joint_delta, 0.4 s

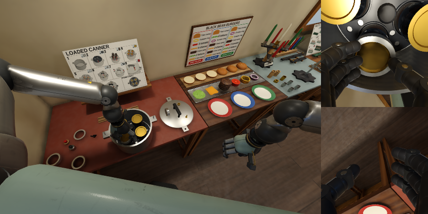R joints 106 64 -126 134 -69 -10 69, 353 -298 1009, 1 1 -100, 6 100 1, 45, tips 0 -30 145, 23 32 147, 0 32 147, -23 33 147. L joints 93 51 -122 125 -65 -15 -111, 376 250 949, 0 2 -100, -3 -100 -2, 36, tips 0 29 144, 23 -28 145, 0 -25 146, -23 -28 146. Torso joints 874. Base. Camera 124 9 1593, 59 10 -80, 16 -99 0

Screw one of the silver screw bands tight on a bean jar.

R503496503498497506504501t500500500i500500500m500500499r500501500 L493497471488535485214482t500491499i500504500m500502500r500505500 T498 B500500500
